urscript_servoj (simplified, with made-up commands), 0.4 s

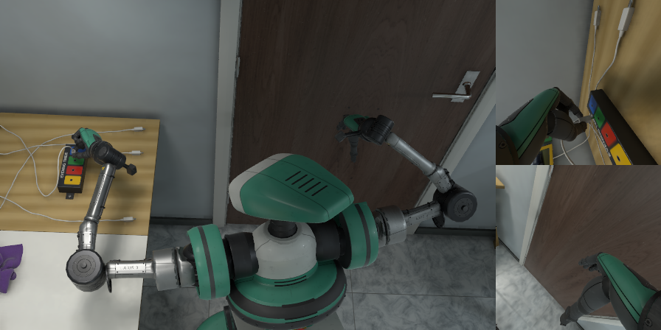R joints 142 90 -69 136 -79 100 -133, 397 -280 980, -1 1 -100, 100 0 -1, 96, tips 15 -12 123, 21 106 124, 4 106 125, -13 107 122, -28 104 102. L joints 81 86 -51 111 40 -65 1, 608 510 862, 20 74 -65, -97 25 -1, 1, tips 16 -35 125, 16 -57 126, 6 -45 63, -10 -43 56, -22 -41 51. Torso joints 74. Base. Camera -551 363 2500, 51 -18 -84, -24 -97 6
right: servoj([2.4724, 1.5678, -1.1991, 2.3755, -1.3874, 1.7378, -2.3159])
right: rq_move(0)
right: set_thumb([0.015, -0.012, 0.123])
right: set_index([0.021, 0.106, 0.124])
right: set_middle([0.004, 0.106, 0.125])
right: set_ring([-0.013, 0.107, 0.122])
right: set_little([-0.028, 0.104, 0.102])
left: servoj([1.4190, 1.5032, -0.8983, 1.9444, 0.7022, -1.1401, 0.0129])
left: rq_move(252)
left: set_thumb([0.016, -0.035, 0.125])
left: set_index([0.016, -0.057, 0.126])
left: set_middle([0.006, -0.045, 0.063])
left: set_ring([-0.010, -0.043, 0.056])
left: set_little([-0.022, -0.041, 0.051])
set_torso([0.074])
set_base([0.000, 0.000, 0.0000])

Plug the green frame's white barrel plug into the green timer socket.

left: servoj([1.4135, 1.5104, -0.9004, 1.9383, 0.7049, -1.1246, 0.0099])
left: rq_move(255)
left: set_thumb([0.017, -0.040, 0.123])
left: set_index([0.017, -0.052, 0.124])
left: set_middle([0.006, -0.044, 0.065])
left: set_ring([-0.010, -0.042, 0.059])
left: set_little([-0.021, -0.040, 0.053])
set_base([0.000, 0.000, -0.0001])
